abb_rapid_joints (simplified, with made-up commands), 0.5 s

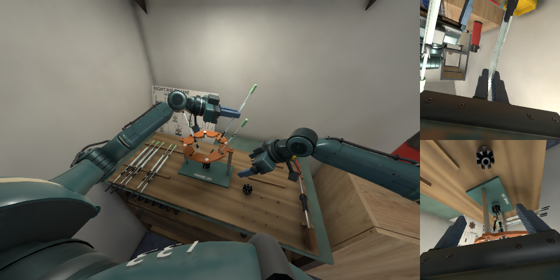R joints 78 32 -88 101 83 -53 -9, 479 7 935, 16 55 -82, -97 26 -1, 96. L joints 49 40 -38 96 101 -49 -40, 565 85 1089, 39 -89 -25, 92 40 1, 8. Torso joints 405. Base. Head 19 40. Camera 110 28 1342, 72 25 -64, 33 -95 0
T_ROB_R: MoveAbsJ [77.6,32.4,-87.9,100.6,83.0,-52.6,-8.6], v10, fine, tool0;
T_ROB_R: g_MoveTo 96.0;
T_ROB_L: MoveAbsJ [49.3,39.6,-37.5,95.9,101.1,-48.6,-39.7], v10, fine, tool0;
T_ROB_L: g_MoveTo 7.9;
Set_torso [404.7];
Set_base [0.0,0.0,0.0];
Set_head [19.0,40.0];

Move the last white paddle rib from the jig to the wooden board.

T_ROB_R: MoveAbsJ [77.6,32.4,-87.9,100.5,83.0,-52.6,-8.6], v10, fine, tool0;
T_ROB_L: MoveAbsJ [59.7,43.2,-37.0,99.8,96.6,-53.0,-23.0], v200, fine, tool0;
T_ROB_L: g_MoveTo 0.0;
Set_base [-0.1,0.1,0.0];
